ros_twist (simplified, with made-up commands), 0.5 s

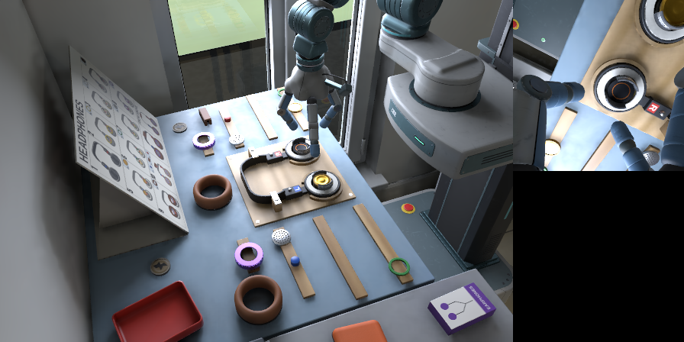R 360 -83 70, -1 1 -100, 96 -28 -1, 51, tips 0 -35 157, 123 0 139, 0 35 157, -124 0 139. Camera 716 716 768, -19 -69 -70, -95 31 -5

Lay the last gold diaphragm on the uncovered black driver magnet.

twist: {linear: {x: -0.040, y: -0.221, z: -0.004}, angular: {x: -0.01, y: 0.00, z: 0.01}}
gripper: {position: 0.051}
thumb: {thumb_x: 0.000, thumb_y: 0.000, thumb_z: 0.000}
index: {index_x: 0.000, index_y: 0.000, index_z: 0.000}
middle: {middle_x: 0.000, middle_y: 0.000, middle_z: 0.000}
ring: {ring_x: 0.000, ring_y: 0.000, ring_z: 0.000}
